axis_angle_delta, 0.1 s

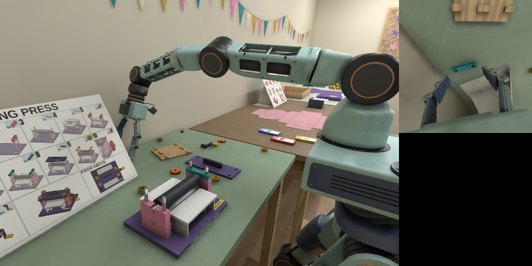R 740 117 850, 3 34 -94, -99 10 0, 94. Base. Camera 43 638 1203, 53 -79 -33, -83 -56 3

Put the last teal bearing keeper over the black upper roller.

position: 0.1 0.0 -1.6; rotation: 0.22 -0.77 0.59 0.2
base: 0.0 0.0 0.0
